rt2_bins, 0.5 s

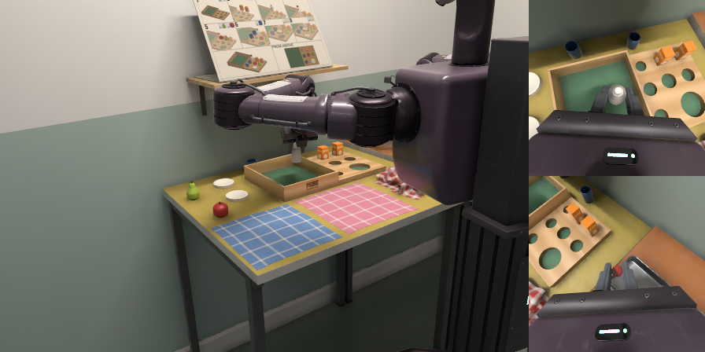R 698 -197 116, 31 56 -76, 87 -49 0, 19. L 582 188 109, 63 -10 -77, -15 -99 1, 31. Base. Camera -700 697 539, 89 -28 -35, -31 -95 -6

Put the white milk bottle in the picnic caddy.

0 128 127 128 128 128 128 232 170 69 126 128 128 160 194 128 128 128
